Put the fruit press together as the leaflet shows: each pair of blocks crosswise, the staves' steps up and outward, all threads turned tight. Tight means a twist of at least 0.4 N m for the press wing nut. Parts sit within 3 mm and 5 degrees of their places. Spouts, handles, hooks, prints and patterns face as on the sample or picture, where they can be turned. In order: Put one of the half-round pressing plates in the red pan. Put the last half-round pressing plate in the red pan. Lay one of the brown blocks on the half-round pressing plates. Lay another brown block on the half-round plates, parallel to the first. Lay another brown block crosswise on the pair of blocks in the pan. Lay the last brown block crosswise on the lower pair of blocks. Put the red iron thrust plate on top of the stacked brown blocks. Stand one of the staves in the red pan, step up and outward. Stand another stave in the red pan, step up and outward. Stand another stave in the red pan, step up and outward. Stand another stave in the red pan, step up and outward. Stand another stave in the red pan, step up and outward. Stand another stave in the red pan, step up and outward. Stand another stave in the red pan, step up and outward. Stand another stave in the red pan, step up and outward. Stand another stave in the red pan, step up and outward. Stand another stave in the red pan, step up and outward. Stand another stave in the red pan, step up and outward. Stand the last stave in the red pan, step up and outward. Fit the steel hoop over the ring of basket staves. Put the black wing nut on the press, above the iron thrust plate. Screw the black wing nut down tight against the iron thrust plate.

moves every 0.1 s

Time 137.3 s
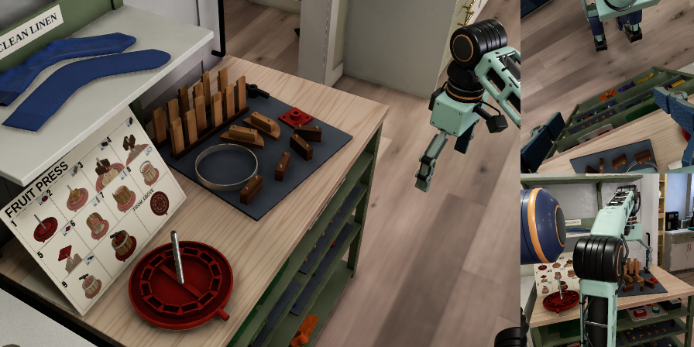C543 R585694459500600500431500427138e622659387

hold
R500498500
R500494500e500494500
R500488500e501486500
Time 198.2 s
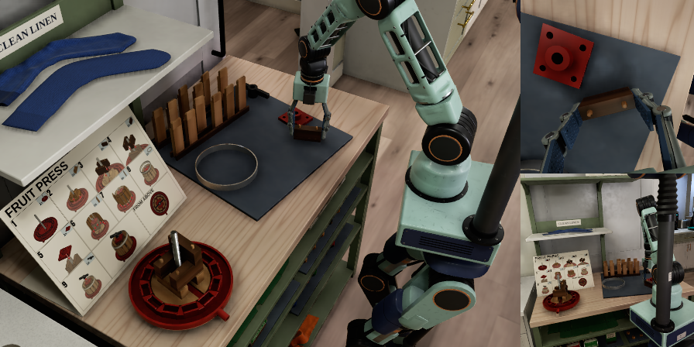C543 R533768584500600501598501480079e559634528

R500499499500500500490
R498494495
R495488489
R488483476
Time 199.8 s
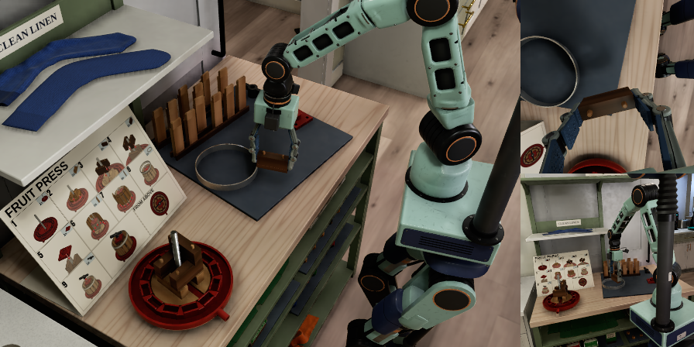C543 R504743525496600501596504472079e575623500

R479485452499502501500
R479486452499503501500
R479486451499503501500
R479487452499502501500
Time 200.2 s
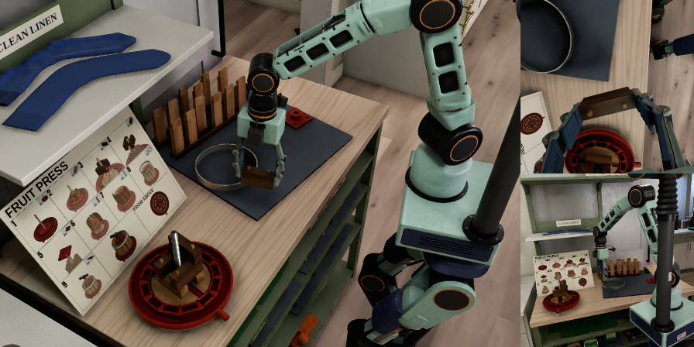C543 R493735501495600500595505468079e574624495

R478486452499503501500
R478487452499503501500e489507481
R478487451499503501500
R478487451499503501500
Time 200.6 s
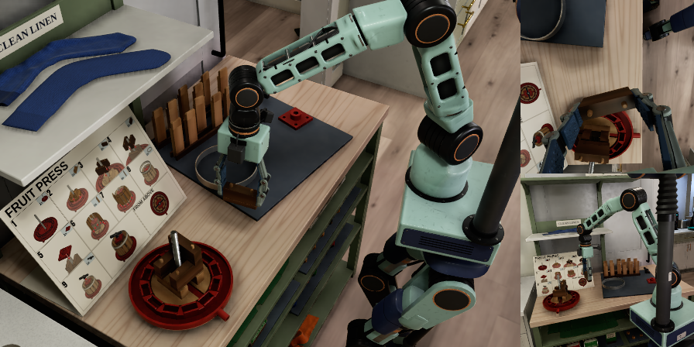C543 R484730482494600500593506464079e568627487

R478487452499503501500
R477488453499504501500
R476489452499504501500
R475491453499504501500
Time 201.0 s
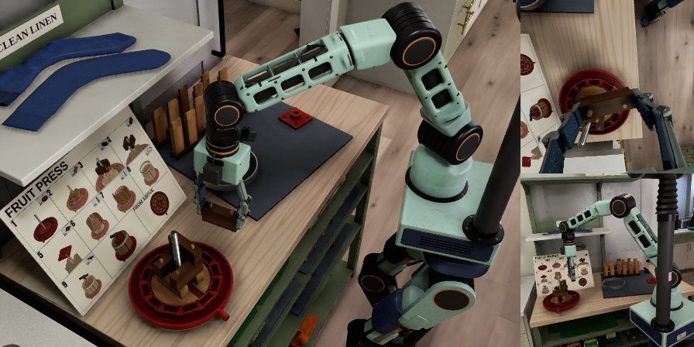C543 R472724458493600500591507459079e560634478

R474492454499505500500
R472496459500506500500e472531474
R471502467500507499500e471536477
R473508478499507499500
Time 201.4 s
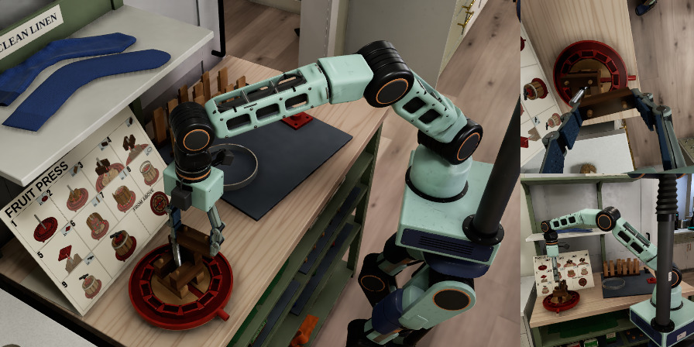C543 R461722442494600501587506452079e547648467

R474515492499508499500
R474525506499509498500
R474533516500510498500
R478532519500508498500
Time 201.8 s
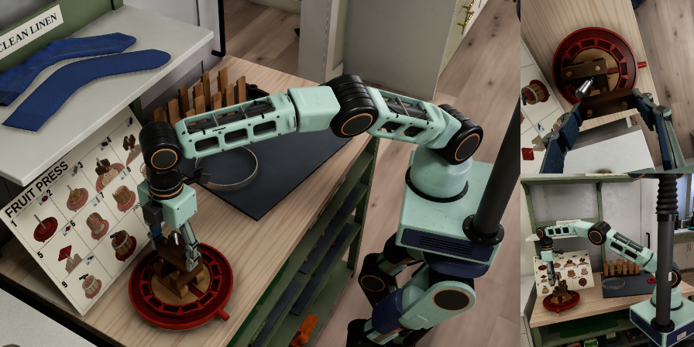C543 R449733441498600501579503439079e534663467

R485525518500506498500
R492513511
R497504503500501500500
R500499500
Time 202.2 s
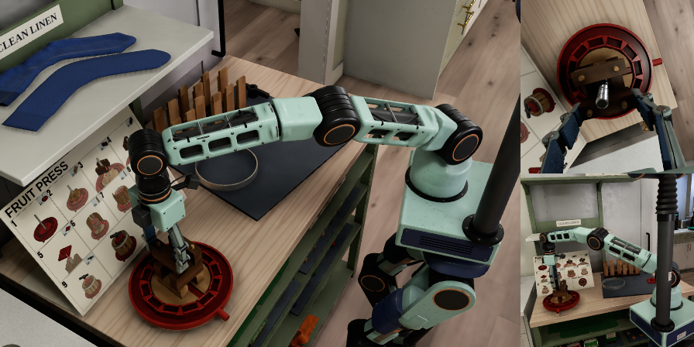C543 R444740446500600501576501435079e529669469

hold
hold
hold
R500501499
R500503499
